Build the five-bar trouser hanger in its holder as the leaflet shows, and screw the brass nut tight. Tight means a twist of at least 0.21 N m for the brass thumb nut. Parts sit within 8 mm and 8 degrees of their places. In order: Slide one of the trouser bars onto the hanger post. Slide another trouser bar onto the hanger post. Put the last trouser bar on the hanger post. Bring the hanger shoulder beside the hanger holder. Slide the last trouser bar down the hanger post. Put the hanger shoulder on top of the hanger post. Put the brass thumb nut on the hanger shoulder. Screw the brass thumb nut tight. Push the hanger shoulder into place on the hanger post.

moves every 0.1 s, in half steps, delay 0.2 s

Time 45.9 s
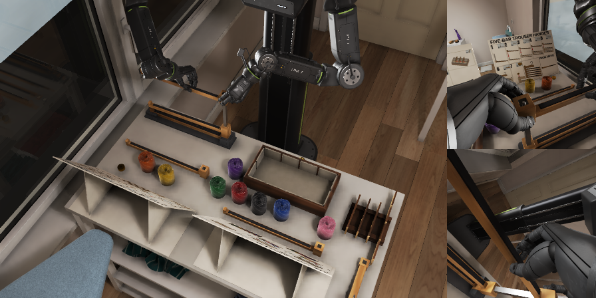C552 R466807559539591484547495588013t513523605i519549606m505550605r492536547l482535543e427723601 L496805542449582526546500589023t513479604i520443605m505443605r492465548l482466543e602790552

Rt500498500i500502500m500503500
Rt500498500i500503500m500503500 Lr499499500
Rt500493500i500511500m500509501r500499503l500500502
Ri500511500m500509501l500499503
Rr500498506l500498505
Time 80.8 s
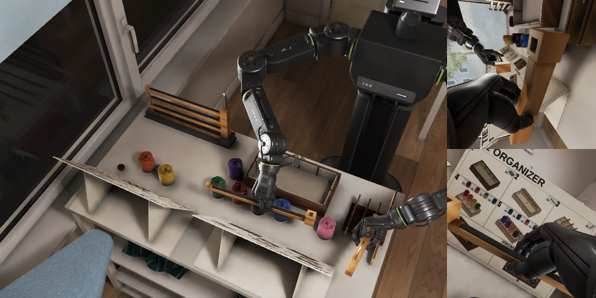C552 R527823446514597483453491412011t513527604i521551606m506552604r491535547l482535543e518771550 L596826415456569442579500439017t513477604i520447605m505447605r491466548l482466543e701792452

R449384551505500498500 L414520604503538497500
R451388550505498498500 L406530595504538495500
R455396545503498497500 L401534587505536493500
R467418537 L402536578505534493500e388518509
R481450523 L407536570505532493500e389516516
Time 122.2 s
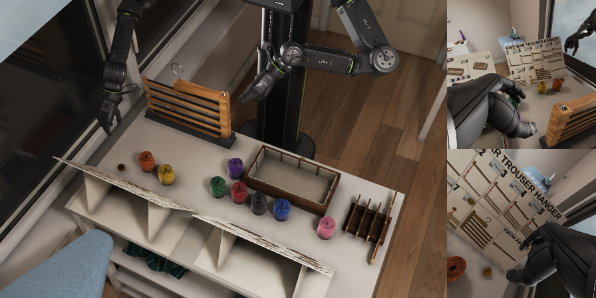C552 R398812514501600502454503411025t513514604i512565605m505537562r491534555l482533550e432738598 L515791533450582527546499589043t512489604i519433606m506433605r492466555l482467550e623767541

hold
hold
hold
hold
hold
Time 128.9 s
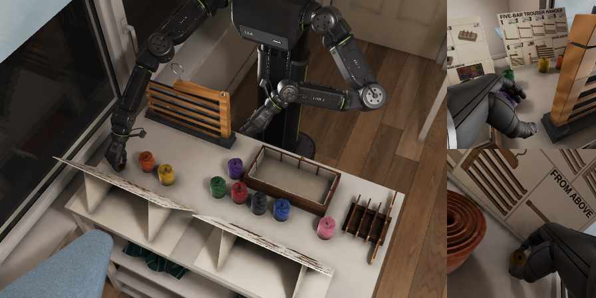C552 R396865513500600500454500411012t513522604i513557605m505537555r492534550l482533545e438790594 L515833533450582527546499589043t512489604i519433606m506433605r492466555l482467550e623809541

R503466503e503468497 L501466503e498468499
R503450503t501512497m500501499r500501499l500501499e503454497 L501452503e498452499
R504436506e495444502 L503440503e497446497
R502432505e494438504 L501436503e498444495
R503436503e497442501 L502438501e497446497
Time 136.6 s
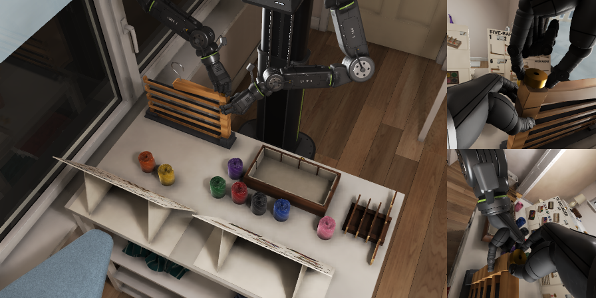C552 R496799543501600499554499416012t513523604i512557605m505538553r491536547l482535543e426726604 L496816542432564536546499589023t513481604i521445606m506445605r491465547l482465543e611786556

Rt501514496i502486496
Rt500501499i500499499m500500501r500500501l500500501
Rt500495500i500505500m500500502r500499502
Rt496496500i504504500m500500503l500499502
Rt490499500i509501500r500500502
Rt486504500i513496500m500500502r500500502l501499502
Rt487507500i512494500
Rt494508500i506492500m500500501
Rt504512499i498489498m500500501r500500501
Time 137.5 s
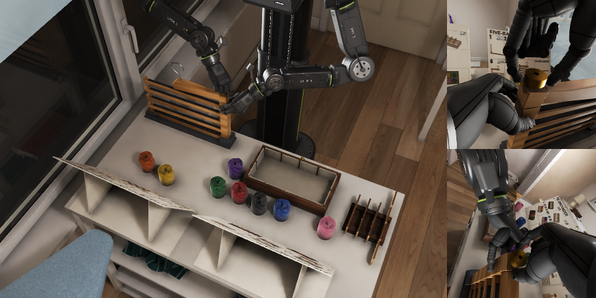C552 R496799543501600499554499416015t502521604i523559605m505538556r491535550l482534546e426727604 L496816542432564536546499589023t513481604i521445606m506445605r491465547l482465543e611786556

Rt511515498i493485496l500500501
Rt514511499i493488496m500500501
hold
Rt513510498
Rt512511497i493488495
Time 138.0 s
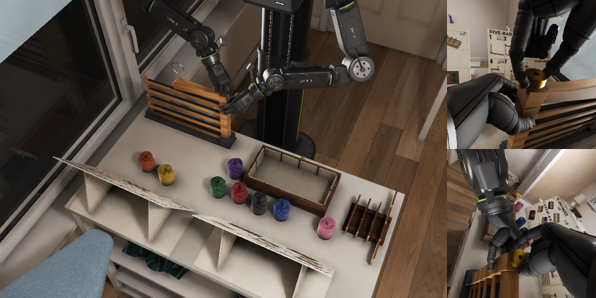C552 R495799543501600499554499416004t501528605i525552605m505538557r491535552l482534547e426727604 L496816542432564536546499589023t513481604i521446606m506445605r491465547l482465543e611786556

Rt513512496r500500501
Rt513513495i493487494
Rt512515495m500500501
Ri495486494
Rt509517494i497485495
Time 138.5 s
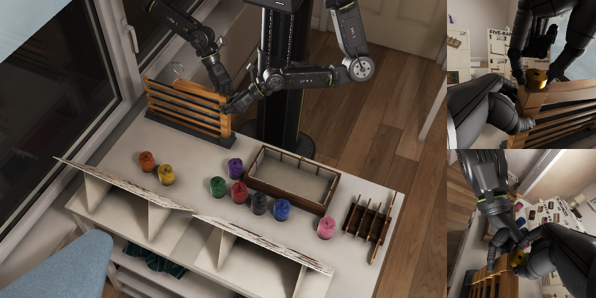C552 R496799543501600499554499416010t508524605i519555605m505538558r491535552l482534547e426727604 L496816542432564536546499589023t513481604i521446606m506445605r491465547l482465543e611786556

Rt503500499i496501500 Lt503481495m499507498r500499500
Rt501498499i498503500
Rt500496500i499505500
Rt499497500i502504500
Rt493499500i507502500
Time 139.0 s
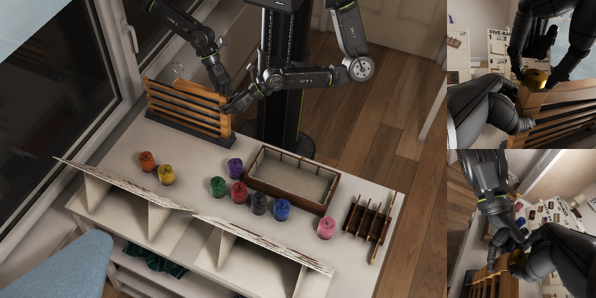C552 R496799543501600499554499416015t513521604i512558605m505538559r491535552l482534547e426727604 L496816542432564536546499589023t513481604i521446606m505445605r491464547l482465543e611786556

Rt487503500i512498500
Rt485506500i513494500
Rt491507500i509493500
Rt500510500i501490499
Rt509514498i494486496
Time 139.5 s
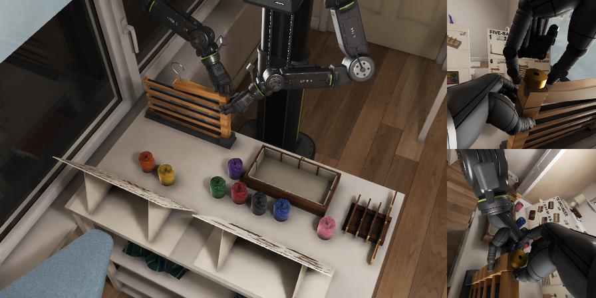C552 R496799543501600499554499416013t499522605i526557605m505538559r491535552l482534547e426727604 L496816542432564536546499589023t513481604i521446606m505445605r491464547l482465543e611786556

Rt512516497i492484495 Li498512496m500507497
Rt513510498i493489496
hold
Rt513510498
hold
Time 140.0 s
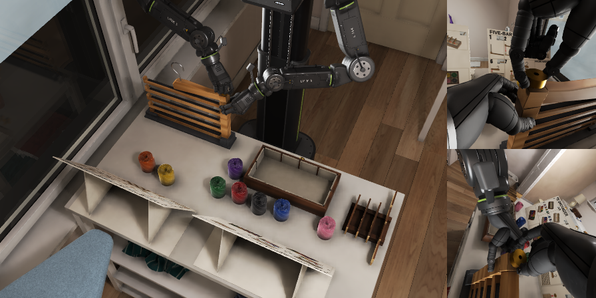C552 R496799543501600499554499416005t501528605i524552605m505538559r491535552l482534547e426727604 L496816542432564536546499589023t513481604i520446606m505445605r491464547l482465543e611786556

Rt512513496i495488495
Rt512514496i494488495
Rt512514495
hold
hold
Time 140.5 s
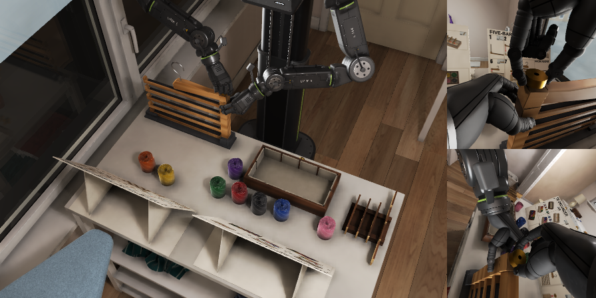C552 R496799543501600499554499416010t506524605i519555605m505538559r491535552l482534547e426727604 L496816542432564536546499589023t513481605i520446606m505445605r491464547l482465543e611786556

Rt500499500i499502500
Rt499496500i500505500
Rt498496500i501505500
Rt496498499i504502499
Rt492502500i507499500
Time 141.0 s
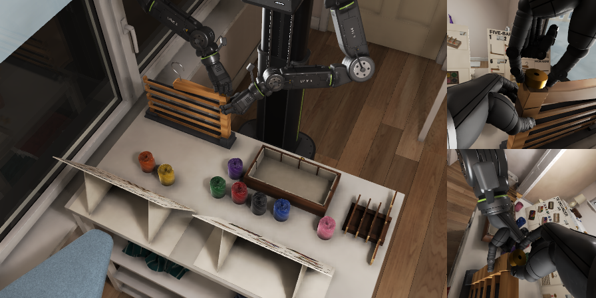C552 R496799543501600499554499416016t509520605i517559605m505538559r491535552l482534547e426727604 L496816542432564536546499589023t513481605i520446606m505445605r491464547l482465543e611786556

Rt490505500i509496500
Rt492506500i508495500
Rt498508499i502492499
Rt507512499i496488498
Rt512516498i492485496
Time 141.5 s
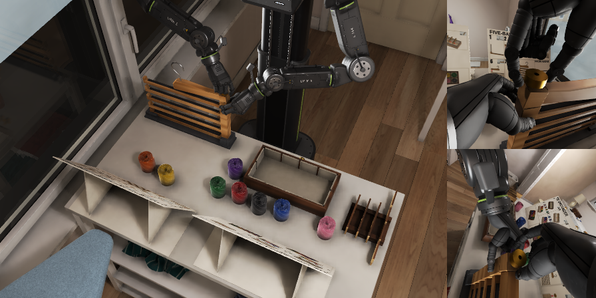C552 R496799543501600499554499416008t498525605i528555605m505538559r491535552l482534547e426727604 L496816542432564536546499589023t513481605i520446606m505445605r491464547l482465543e611786556

Rt514510499i493488496
hold
Ri494489496
hold
Ri495489496
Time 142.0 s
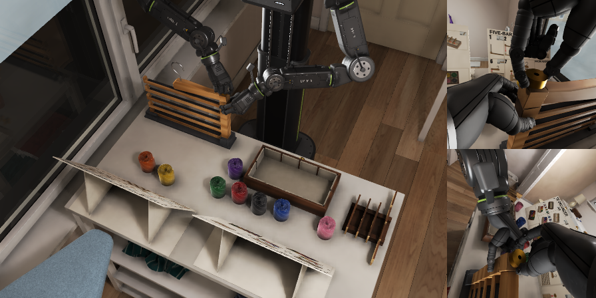C552 R495799543501600499554499416005t503527605i525551605m505538559r491535552l482534547e426727604 L496816543432564536546499589023t513481605i520446606m505445605r491464547l482465543e611786556

hold
Lt502481494m500506498
hold
hold
Rt507515497i495487495
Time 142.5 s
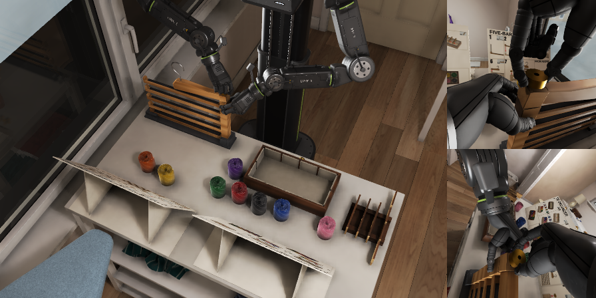C552 R496799543501600499554499416006t503526605i524552605m505538559r491535552l482534547e426726604 L496816543432564536546499589023t513481604i520446606m506445605r491464547l482465543e611786556

Rt503509498i498493497
Rt497500499i502501499
Rt495497500i503504500
Rt499495499i500505500
Rt505494500i494507501
Rt512494500i489506500
Rt513495500i488504500
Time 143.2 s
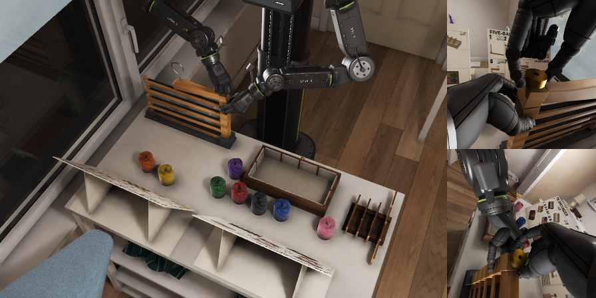C552 R496799543501600499554499416013t501523604i524558605m505538559r491535552l482534547e426727604 L496816542432564536546499589023t513481604i520446606m506445605r491464547l482465543e611786556

Rt499501500i501499500
Rt502499500i498500500m500499503r500500501l500500501
Rt502499500i497500500r500500502
Rt505504500i495502500m500499503r500499503l501499503
Rt502507500i497497500
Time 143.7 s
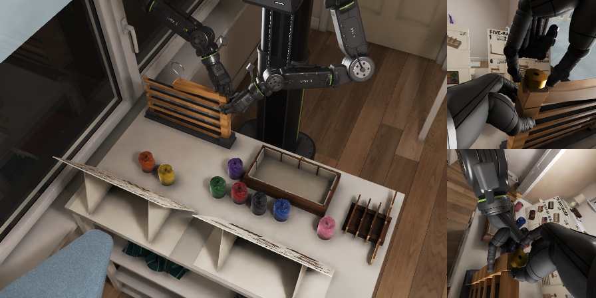C552 R496799543501600499554499416017t510519605i515561605m505537561r491535553l482534548e426727604 L496816542432564536546499589023t513481604i520446606m506445605r491464547l482465543e611786556

Rt501506500
Rt500500499i500495500
Ri500495500
Rt500503499i500499500
Rt501510498i501494498m500500499r500500499l500500499
Rt502516497i502489497m500500497r500500497l500500498
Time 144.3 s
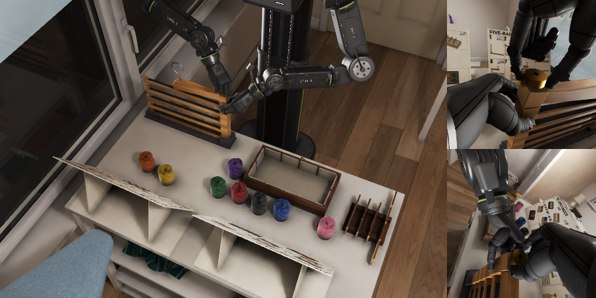C552 R496799543501600499554499416013t512522604i512558606m505537562r491534556l482533550e426727604 L496816542432564536546499589023t513481604i520446606m506445605r491464547l482465543e611786556

Rt502518495i502486496
Rm500500497l501500498
Rm500500497r500500498l501501498
Rt501516495r500500498
Rm500500497r500500498l500500498
hold
Rm500500498r500500498l500500498
Rm500500498r500500498
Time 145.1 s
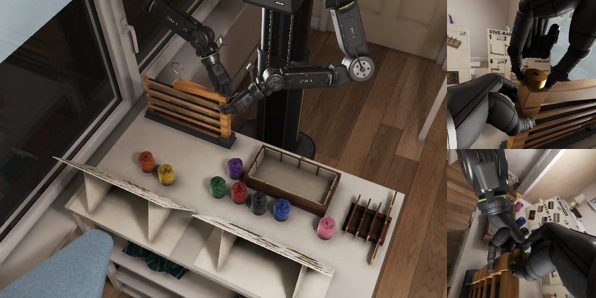C552 R495799543501600499554499416010t512524604i513557605m505537555r492534550l482533545e426727604 L496816542432565536546499589023t513481604i520446606m506445605r491464547l482465543e611786556

hold
Rm500501498r500501498l500501499
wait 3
Rr500501499l500501499
hold
hold
Rt501511497i502490497m500500501r500499501l500499501
Rt500497500i500503500m500500502r500499502l500499502
Rt499495500i501505500
Rt494497500i505504500m500500502r500500502l501500502
Rt489501500i511499500m500500502r500500502
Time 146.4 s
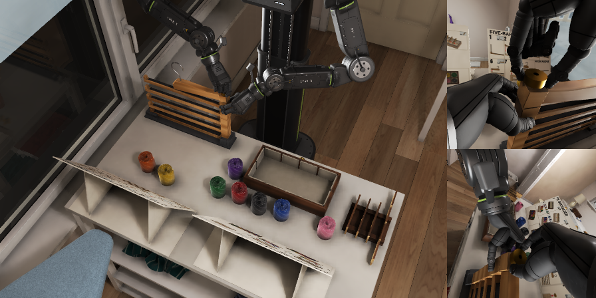C552 R495799543501600499554499416014t512522605i513559605m505538554r492535549l481534544e426727604 L496816542432564536546499589023t513481604i520446606m506445605r491464547l482465543e611786556

Rt486506500i513495500
Rt490508500i510492500m500500502l500500501
Rt498510500i503491499r500500501
Rt507513499i495488497
Rt512515498i492485496r500500501l500500501
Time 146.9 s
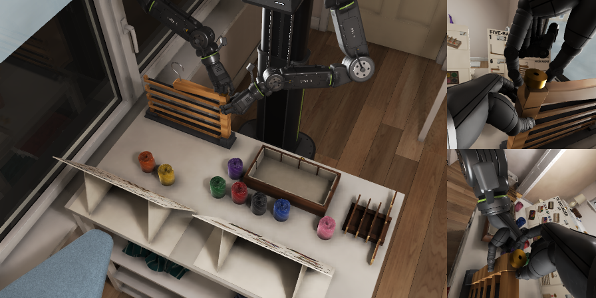C552 R496799543501600499554499416006t498527605i527554605m505538557r492535551l482534546e426727604 L496816542432564536546499589023t513481604i520446606m506445605r491464547l482465543e611786556

Rt514510499i493489497
Rm500500501
Rt514510498i494489496r500500501
Rt513512497i494488495
Rt513513495i494488494
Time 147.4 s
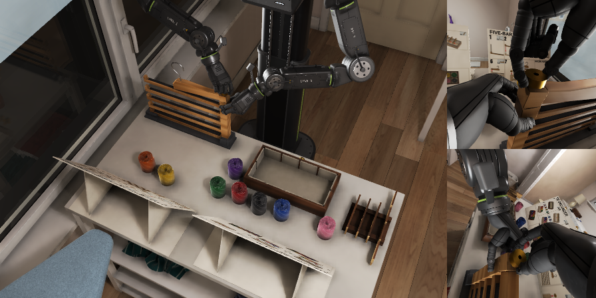C552 R496799543501600499554499416005t502527605i524553605m505538558r492535552l482534547e426727604 L496816543432564536546499589023t513481604i520446606m506445605r491464547l482465543e611786556

Rt513515494i494487494
Rt513516494i495486494
Ri496486495
Rt510518494
Rt504501499i497502500
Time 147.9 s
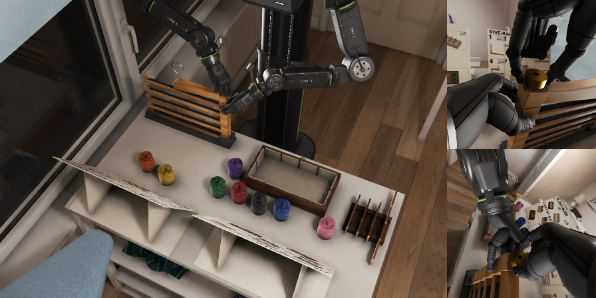C552 R495799543501600499554499416011t509523605i516556605m505538558r492535553l482534547e426727604 L496816542432564536546499589023t513481604i520446606m506445605r491464547l482465543e611786556

Rt503498499i498505500
Rt502497499i498505500 Lt503481495i497511496
Rt498498500i502503500
Rt491500500i508500500
Rt485504500i513496500
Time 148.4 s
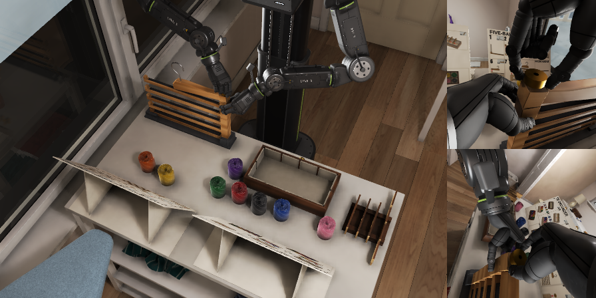C552 R495799543501600499554499416016t514520604i512561605m505538558r492535553l482534547e426727604 L496816542432564536546499589023t513481604i519446606m506445605r491464547l482465543e611786556

Rt485507500i513493500
Rt493509500i507492500
Rt503512500i499489499l500499501
Rt511515498i493486496
Rt512515498i492485495
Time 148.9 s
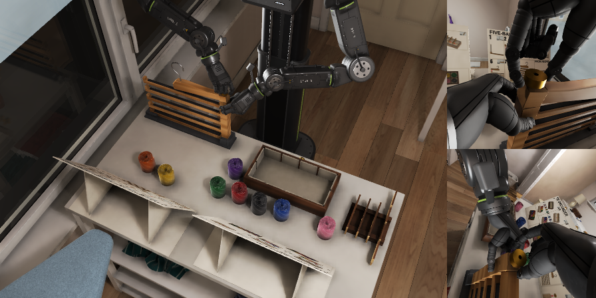C552 R495799543501600499554499416004t498528605i527553605m505538558r492535553l482534547e426727604 L496816542432564536546499589023t513481604i518445605m506445605r491464547l482465543e611786556

Rt514510499i494489496
Rt514510498i494489495
Ri493488495
Rt514512496 Li500511497
Rt514514495i494487495
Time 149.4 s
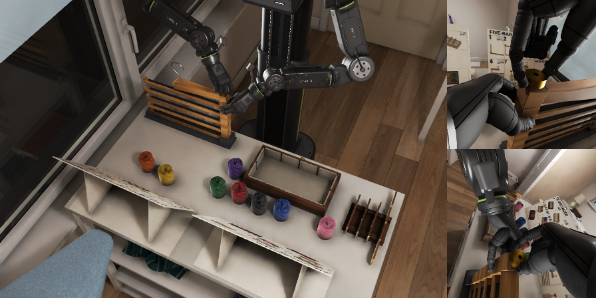C552 R495799543501600499554499416005t502528605i524553605m505538558r492535553l482533548e426727604 L496816543432564536546499589023t513481604i518445605m506445605r491464547l482465543e611786556

Ri495486495
Rt512517494i495486495
Rt512518494
hold
Rt504499499i498503500
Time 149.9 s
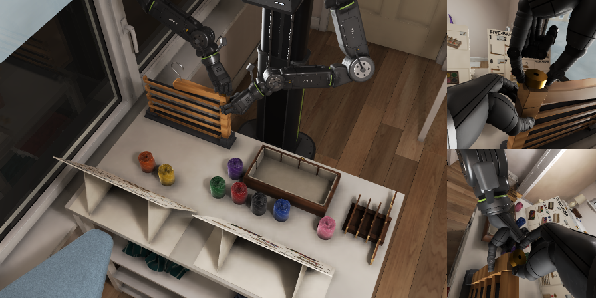C552 R496799543501600499554499416011t509523605i515556605m505538558r492535553l482533548e426727604 L496816542432564536546499589023t513481604i520445606m506445605r491464547l482465543e611786556

Rt502497499i499506500
Rt499497500
Rt493499500i505502500
Rt487503500i512497500
R501500503t485507500i515494500
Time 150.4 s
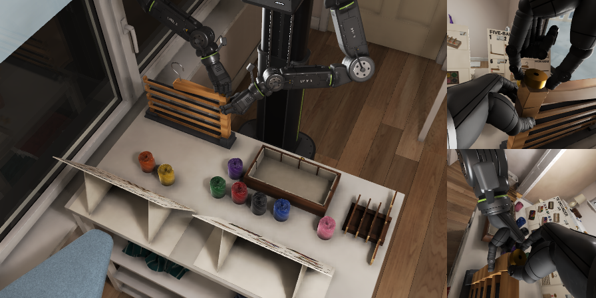C552 R496799543501600499554499416017t513520605i512562605m505538558r492535553l482533548e426727604 L496816542432564536546499589023t513481604i520445606m506445605r491464547l482465543e611786556

Rt489508500i510492500
Rt499510500i502491499 Lt501481495m500507497
Rt508514499i494487497
Rt513516498i492485495
Rt514511499i493488496
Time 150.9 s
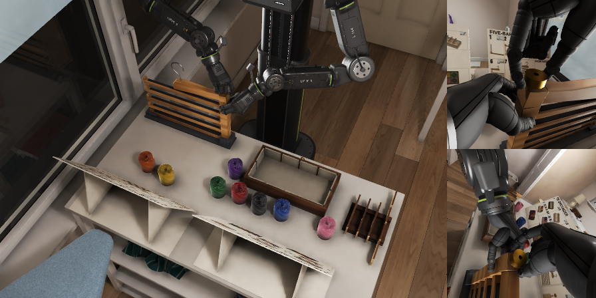C552 R496799543501600499554499416005t498528605i527553605m505538558r492535553l482533548e426727604 L496816542432564536546499589023t513481604i520445606m506445605r491464547l482465543e611786556

hold
Rt514511497i494488495
Ri494488495
Rt514513495i493487494
Rt514515495
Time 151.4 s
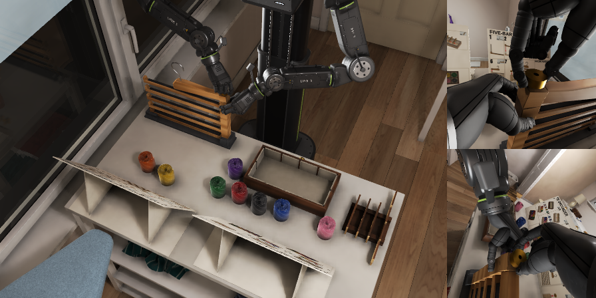C552 R496799543501600499554499416006t502527605i523553605m505538558r492535553l482533548e426727604 L496816542432564536546499589023t513481604i520445606m506445605r491464547l482465543e611786556

Ri494486495
Rt512518494
hold
Rt504500499i498502500
Rt502497499i499505500
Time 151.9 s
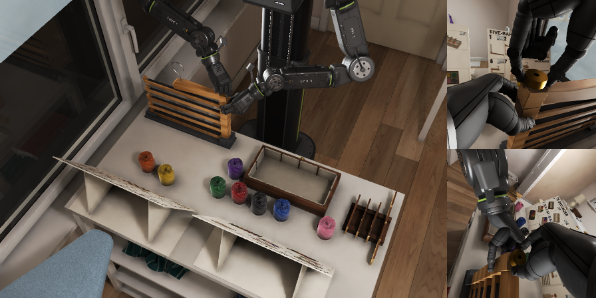C552 R495799543501600499554499416012t512523605i513556605m505538558r492535553l482533548e426727604 L496816543432564536546499589023t513481604i520446606m506445605r491464547l482465543e611786556

Rt501497499
Rt497498500i503503500
Rt490501500i510499500
Rt485505500i514495500
Rt487508500i513493500
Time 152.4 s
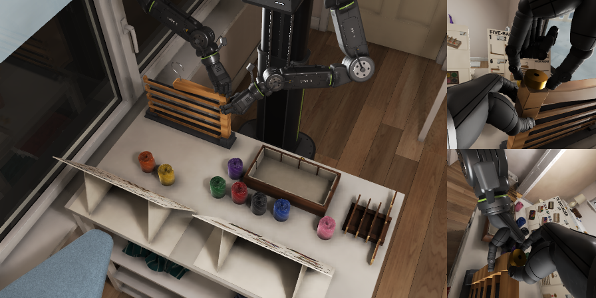C552 R496799543501600499554499416018t511519604i514561605m505538558r492535553l482533548e426727604 L496816542432564536546499589023t513481604i520446606m506445605r491464547l482465543e611786556

Rt495510500i505492499
Rt505513499i497488497
Rt512516498i492485496
Rt515511499i493488496
hold
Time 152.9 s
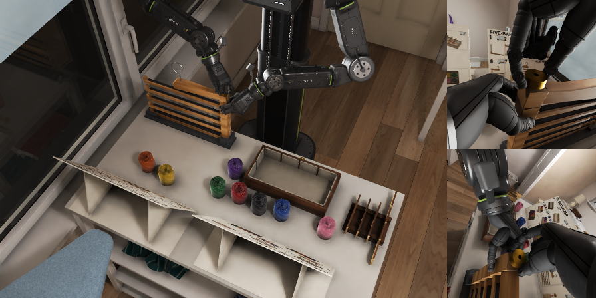C552 R496799543501600499554499416003t499529605i526552605m505538558r492535553l482533548e426727604 L496816542432564536546499589023t513481604i520446606m506445605r491464547l482465543e611786556

Rt513510498i494488495
Rt512511497i493487495 Lt503481495m499506498
Rt512512496
Rt513513495i494486495
Ri495486495
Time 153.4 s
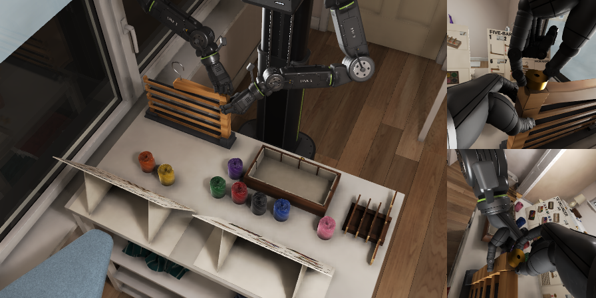C552 R495799543501600499554499416006t504527605i522555605m505538558r492535553l482533548e426727604 L496816543432564536546499589023t513481604i520446606m506445605r491464547l482465543e611786556

Rt512516495i495486495
Rt511517494
Rt505500499i497502500
Rt505498499i499504500
Rt504496500i499506500
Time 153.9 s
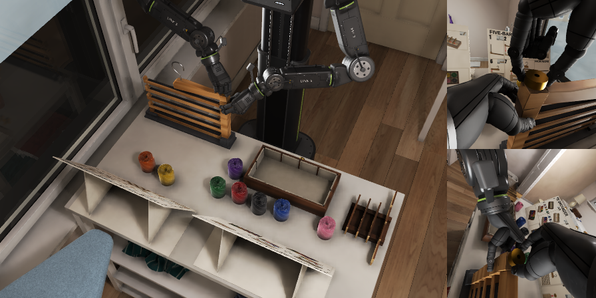C552 R495799543501600499554499416010t509524605i513556605m505538558r492535553l482533548e426727604 L496816543432564536546499589023t513481604i520446606m506445605r491464547l482465543e611786556

Rt501497500i501504500
Rt493500500i507502500
Rt487504500i513497500
Rt485507500i514493500
Rt491508500i508492500
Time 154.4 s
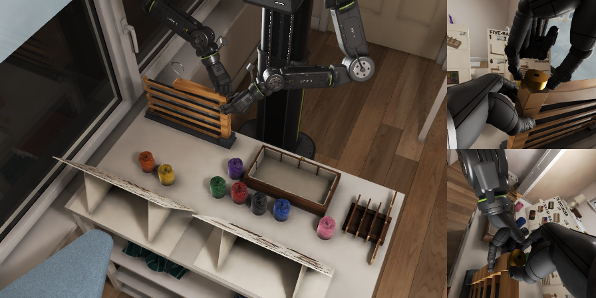C552 R496799543501600499554499416017t509520605i516561605m505538558r492535553l482533548e426727604 L496816542432564536546499589023t513481604i520446606m506445605r491464547l482465543e611786556

Rt501511499i500490498
Rt510515498i494486496
Rt513516498i492485495
Rt514510499i493488496
hold
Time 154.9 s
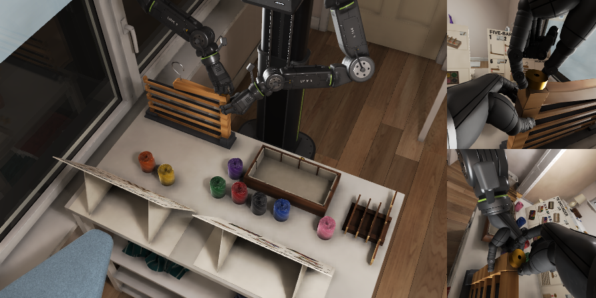C552 R495799543501600499554499416002t499530604i526552605m505538558r492535553l482533548e426727604 L496816543432564536546499589023t513481604i520446606m506445605r491464547l482465543e611786556

Rt514510497i494488495
Ri494487495
Rt513513495i493487494
Rt513514495i494486495
Ri495486495
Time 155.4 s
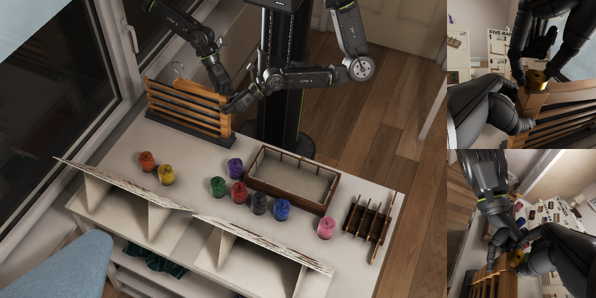C552 R495799543501600499554499416007t504527605i521554605m505538558r492535553l482533548e426727604 L496816543432564536546499589023t513481604i520446606m506445605r491464547l482465543e611786556

Rt512516494
hold
Rt505499500i498503500
Rt505496500i498506500
Rt504496500
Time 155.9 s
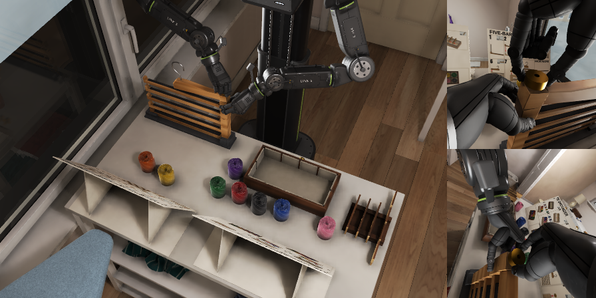C552 R495799543501600499554499416011t510523605i513556605m505538558r492535553l482533548e426727604 L496816543432564536546499589023t513481604i520446606m506445605r491464547l482465543e611786556

Rt497498500i504503500
Rt489502500i511499500 Lt503480494i498510497
Rt485506500i515495500
Rt488508500i511493500
Rt497510499i504491499
